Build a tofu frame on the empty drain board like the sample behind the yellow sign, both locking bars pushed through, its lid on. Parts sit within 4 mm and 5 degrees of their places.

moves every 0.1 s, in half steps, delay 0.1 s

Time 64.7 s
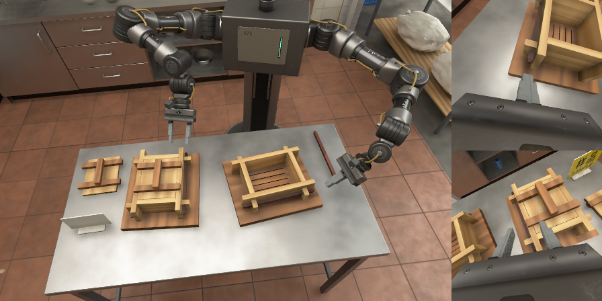C553 R456716415492571430401500512052e415640489 L596744388432570479471500596000e670684464

L506500503 B490499567
R504498500 B489499574
L502498502 B488499578
B488499575
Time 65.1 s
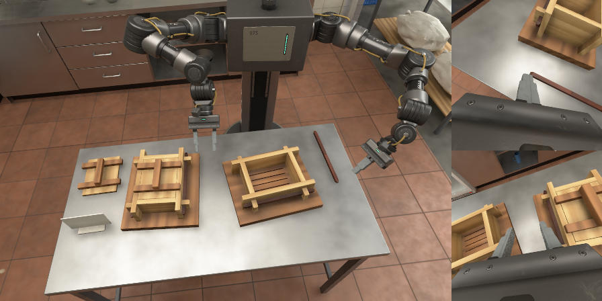C553 R487716405506571430400500492052e433640469 L629744406437570466453500588000e687684497

B489499571
B490499564
B491500556
L496500500 B493500542
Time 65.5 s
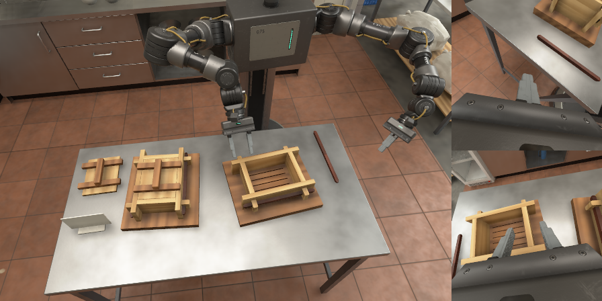C553 R522716402521571432404500471052e452640454 L660744434446570453435500576000e696684529

R496500502 B496500527
L496500498 B498500513
R494502497 L496500496 B500500513
B500500526
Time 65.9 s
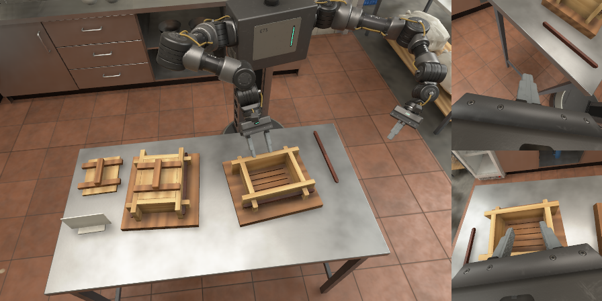C553 R530716402524571434406500466052e458640450 L666744441448569450431500572000e698684539

L502500500 B500500540
B500500540
B500500527
hold
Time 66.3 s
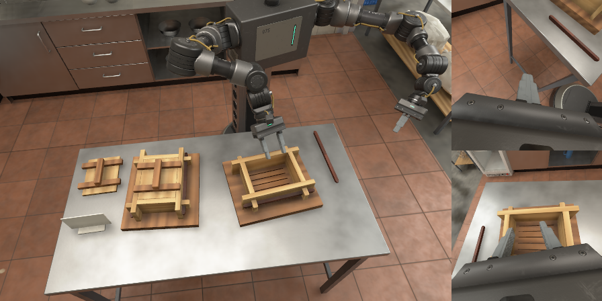C553 R547716402531571436410500456052e470640442 L679744454453570445424500565000e700684555

R492502497 L490498495
L492498495
hold
R504498502
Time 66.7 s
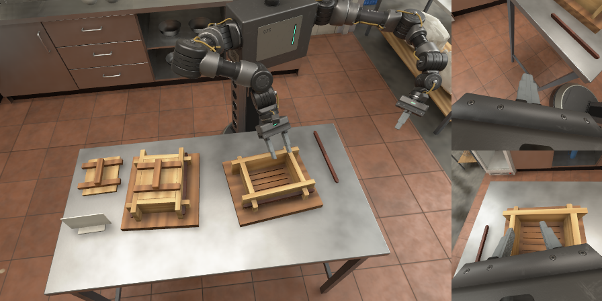C553 R547716401531571437410500456052e470640442 L679744454454570445424500565000e700684554

hold
hold
hold
L480502502502494500510
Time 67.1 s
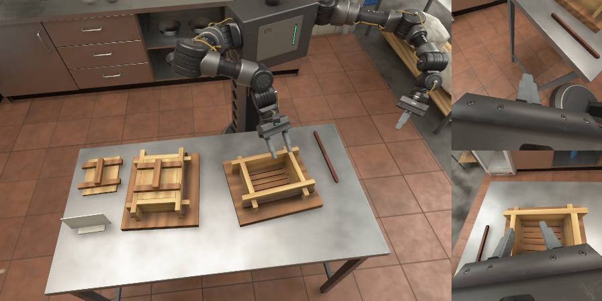C553 R547716402531571437410500456052e470640442 L679744454454570445424500565000e700684554

L457504505504486498500
L431508509506478499500
L413506509506474499506
L398508511506470499500
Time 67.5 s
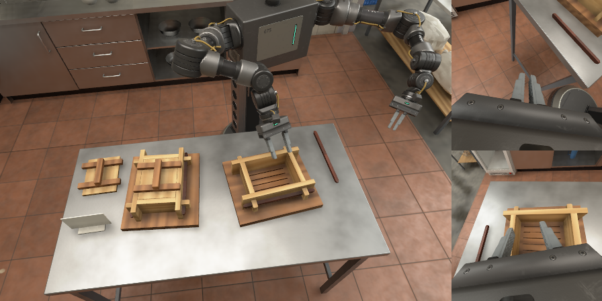C553 R547716402531571437410500456052e470640442 L669745455460572443417499556016e701686557

L396508511506468497506
L396510513508468497500
L396510511508468499507
L396510511508468499500e472498419
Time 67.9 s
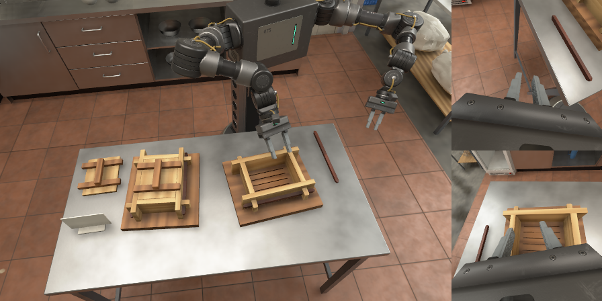C553 R547716402531571437410500456052e470640442 L646748458477576439406498533029e698688550

L394512513508468499507e461488397
L394510513508468497500
L394510513510468497500
L394508513510468497500e384444339
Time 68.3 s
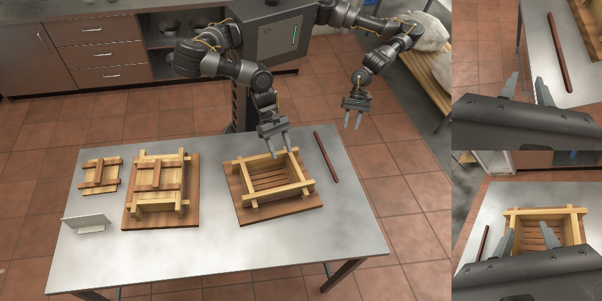C553 R547716402531571437410500456052e470640442 L627750461489579439401498515036e687684526

L394508513508468497500e349408333
L402506512506470497500e325386353
L412510513508470497503e310388381
L434504511506476497500e341408425
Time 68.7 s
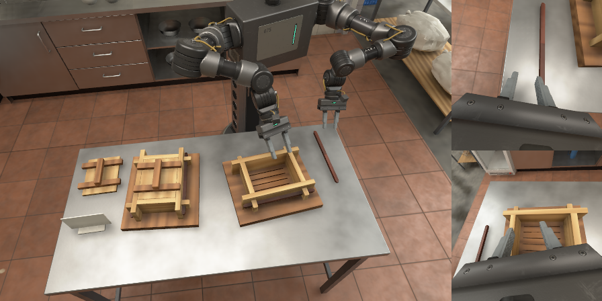C553 R547716401531571437410500456052e470640442 L604751463504582443400499491039e655665497

L455504509504482498500e380438457
L479502506e437468483
L492500501502496500500
hold
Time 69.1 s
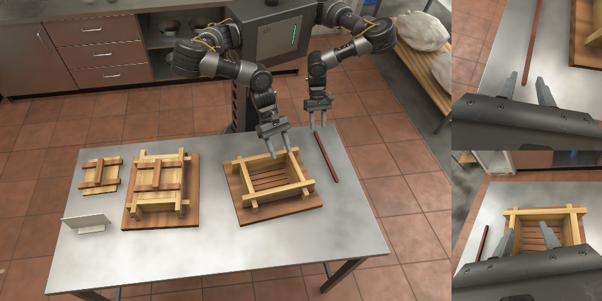C553 R547716402531571437410500456052e470640442 L598752464509583445401500484039e638657492

L500500500
hold
hold
hold
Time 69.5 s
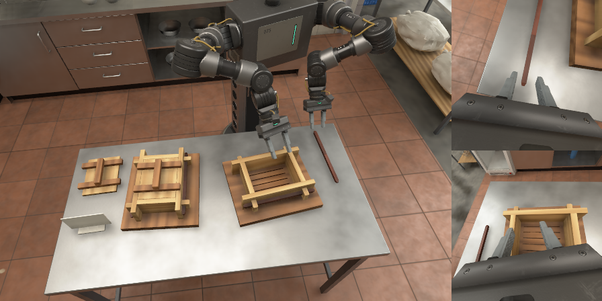C553 R547716402531571437410500456052e470640442 L598752465509583445401500483039e638657492

L500514496
L501528492
L503540490
L503540490500502500500
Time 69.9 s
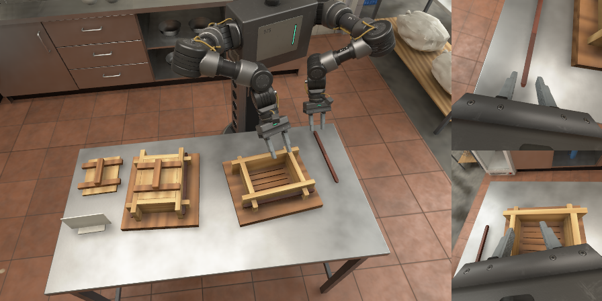C553 R547716402531571437410500456052e470640442 L598757463509583446401500483039e639662491

L503536492
L503528494
L500514496
hold
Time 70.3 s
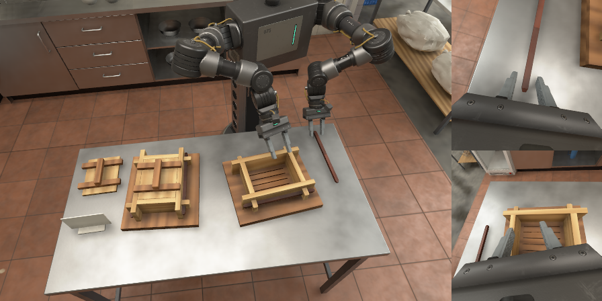C553 R547716402531571437410500456052e470640442 L599763462509583446401500484039e641668490

hold
L500500502500500500461
hold
hold
hold
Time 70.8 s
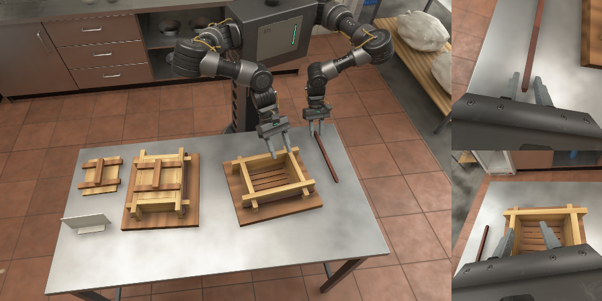C553 R547716402531571437410500456052e470640442 L599763462509583445401500484012e641668490

hold
hold
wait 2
L500476500
L500452498500502500500
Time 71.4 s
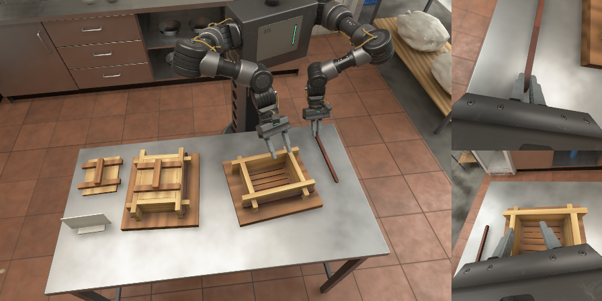C553 R547716402531571437410500456052e470640442 L599763462509583446401500484012e641667491

L504422496500506500500
L508404497500510500500
L511388495500514500500e543404545
L513386493500518500500e551410554
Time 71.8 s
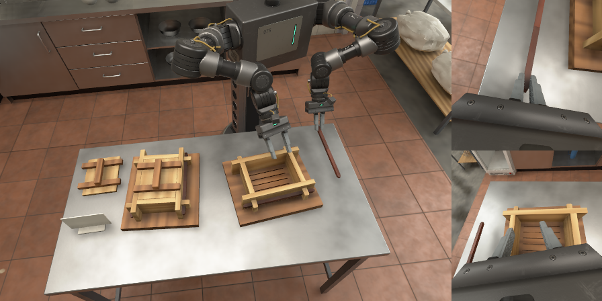C553 R547716401531571437410500456052e470640442 L600746461506583445401500489012e647651496

L515392492500524500500e566428563
L519402490500530500500e579450571
L523428488500534500500e583480567
L528454487500536502500e582506561
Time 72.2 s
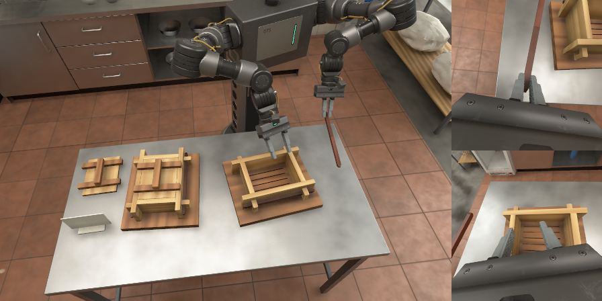C553 R547716402531571437410500456052e470640442 L603724459495584445401500510012e661640510

L528480487500538502500
L528494485500540500500
L526500487498540500500
L525500489498538500500
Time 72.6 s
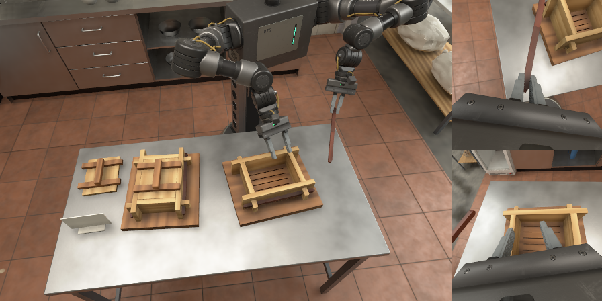C553 R547716402531571437410500456052e470640442 L608721457482584449406500534012e675646519

L525498489498538502500
L527498489500538502500
L527500489500538500500
L527500491500538500500
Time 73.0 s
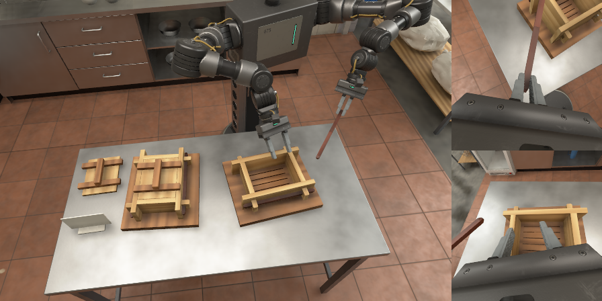C553 R547716402531571437410500456052e470640442 L614721454467584456420500560012e682652525

L527500491498540500500
L527500491498538500500
L527500491500538500500e502500502
L527502491500538500500e494494495
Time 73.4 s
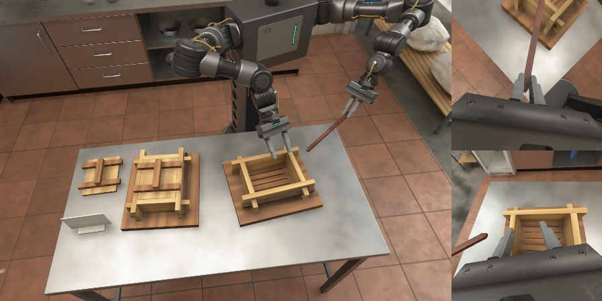C553 R547716402531571437410500456052e470640442 L620721452456583467440500580012e684654527

L527514491500538500500
L529532491500538500500
L527564493500536500500
L523592492500532500500
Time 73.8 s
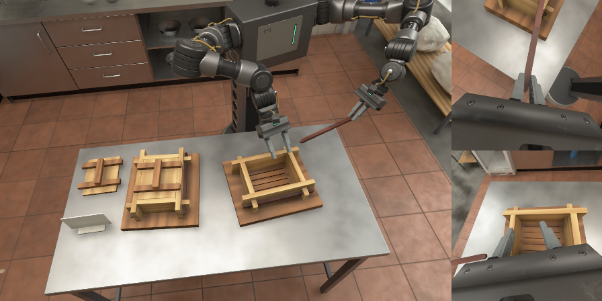C553 R547716402531571437410500456052e470640442 L625728451449583480463500593012e683656524

L513598487498524500500
L502588480498516500500
L492564477498508498500
L488544479500504498500
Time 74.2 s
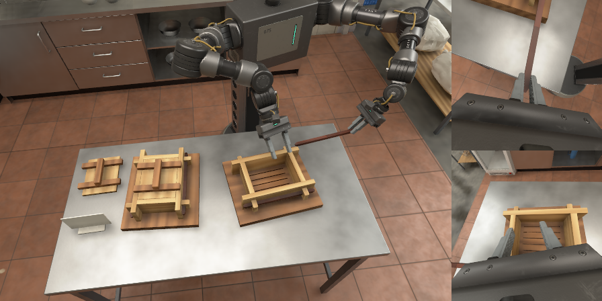C553 R547716402531571437410500456052e470640442 L627744448446583486475500597012e679666516

L491518487
L496508496
L500500500
hold
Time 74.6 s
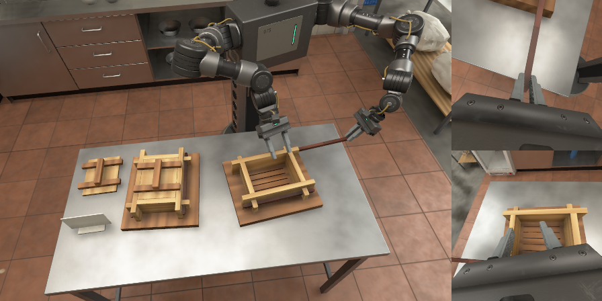C553 R547716402531571437410500456052e470640442 L625748445447584487476500597012e677668514

hold
hold
L492500495
L485500492500500502500
L479500490
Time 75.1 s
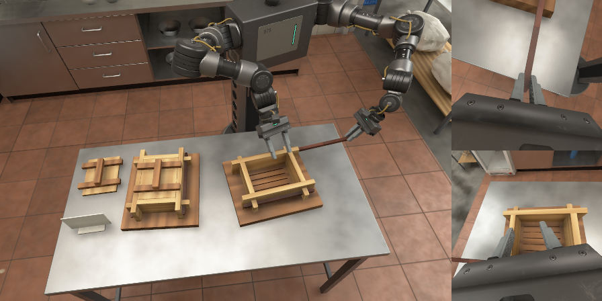C553 R547716402531571437410500456052e470640442 L624748445447584487476500597012e676668513

L479500492
L479498492
L479498494
L477498493
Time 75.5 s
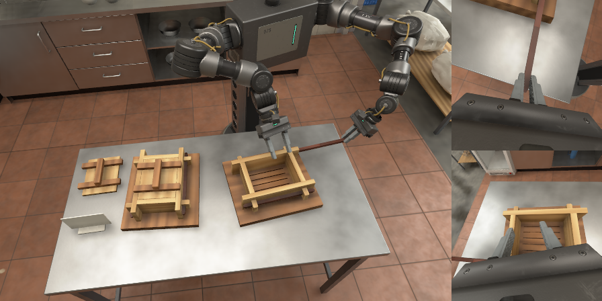C553 R547716402531571437410500456052e470640442 L620748443446583487476500597012e674668511

L467500492
L449500489
L431500485
L420500481
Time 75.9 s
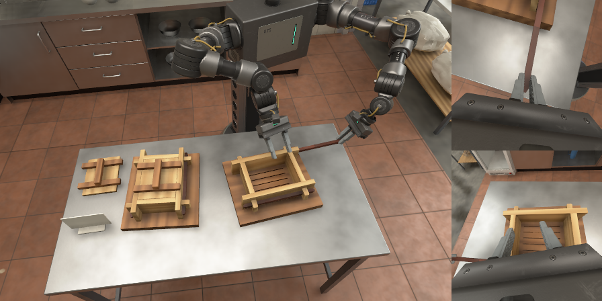C553 R547716402531571437410500456052e470640442 L610748441446583487476500597012e669669507

L416500479
L416500479
L416498479
L416498481
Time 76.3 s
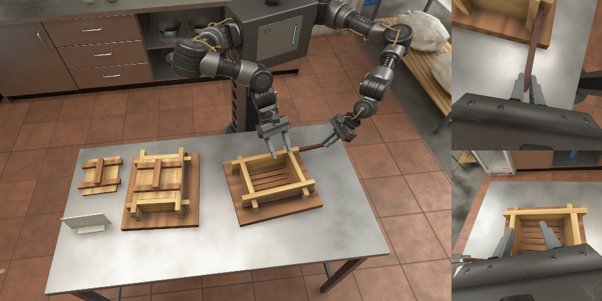C553 R547716402531571437410500456052e470640442 L593748436446583487476500597012e659671499

L416500479
L422500480
L429500482
L449498489
